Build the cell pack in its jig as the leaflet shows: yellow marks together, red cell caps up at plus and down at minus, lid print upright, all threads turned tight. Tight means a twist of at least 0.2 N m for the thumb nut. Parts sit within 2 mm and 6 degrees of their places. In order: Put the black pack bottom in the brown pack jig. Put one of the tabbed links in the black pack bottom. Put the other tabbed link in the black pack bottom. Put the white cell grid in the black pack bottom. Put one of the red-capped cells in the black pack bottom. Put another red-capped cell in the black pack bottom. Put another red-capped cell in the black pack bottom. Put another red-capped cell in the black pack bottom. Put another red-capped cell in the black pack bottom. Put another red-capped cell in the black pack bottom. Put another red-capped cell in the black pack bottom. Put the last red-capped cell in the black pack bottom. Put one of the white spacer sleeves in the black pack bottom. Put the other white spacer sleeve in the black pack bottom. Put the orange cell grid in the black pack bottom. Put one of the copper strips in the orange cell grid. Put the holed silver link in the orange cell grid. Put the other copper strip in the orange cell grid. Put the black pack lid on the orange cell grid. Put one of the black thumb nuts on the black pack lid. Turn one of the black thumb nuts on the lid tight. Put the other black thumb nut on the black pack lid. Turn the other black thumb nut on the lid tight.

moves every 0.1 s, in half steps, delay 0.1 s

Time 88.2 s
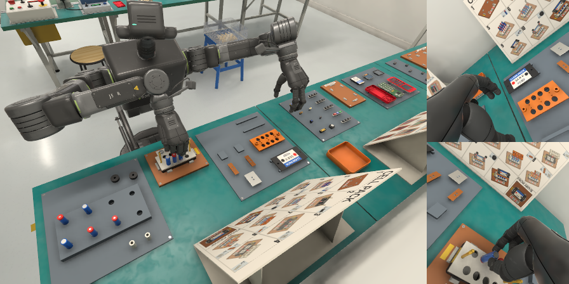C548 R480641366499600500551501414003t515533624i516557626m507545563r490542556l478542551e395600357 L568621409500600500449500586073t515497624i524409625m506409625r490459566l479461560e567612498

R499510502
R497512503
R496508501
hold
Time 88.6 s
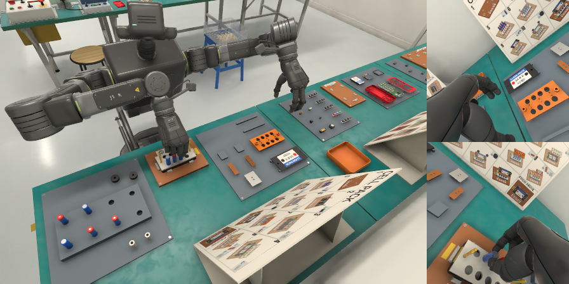C548 R480644366499600500551501414003t515534624i516557626m507545563r490542556l478542551e395600357 L568622409500600500449500586073t515497624i524409625m506409625r490459566l479461560e567612498

R498500501
hold
hold
hold
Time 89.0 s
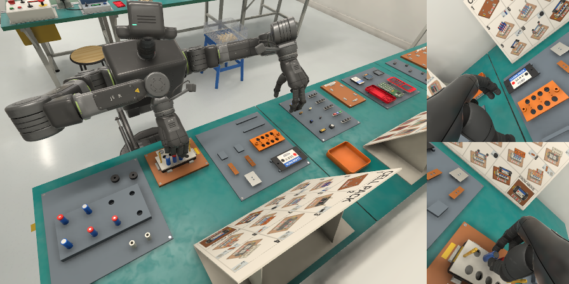C548 R480644366499600500551501414003t515533624i516558626m507545563r490542556l478542551e395600357 L568622409500600500449500586073t515497624i524409625m506409625r490459566l479461560e567612498

Rt501506498i501495498
Rt500501500i500499500
Rt500499500i500501500
Rt500498500i500501500
Rt500498500i500502500
Rt500498500i499503500
Rt500497500i499504500
Rt500498500i499504500m500498503r500500503l500499503
Rm500499503r500499503
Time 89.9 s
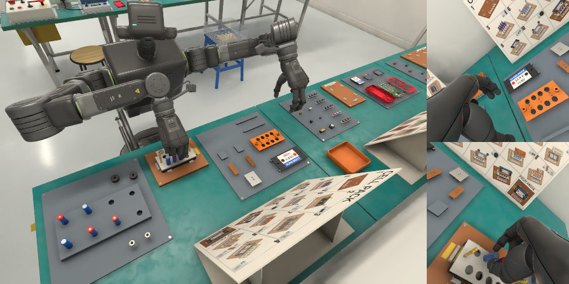C548 R480644366499600500551501414010t515529624i515562626m507545563r490542556l478542551e395601357 L568622409500600500449500586073t515497624i524409625m506409625r490459566l479461560e567612498

Rm500499507r500498507l501498506
R498488501m500500506
R498468501r499500504l500500503
R486458485m500500502r500500502l500500502
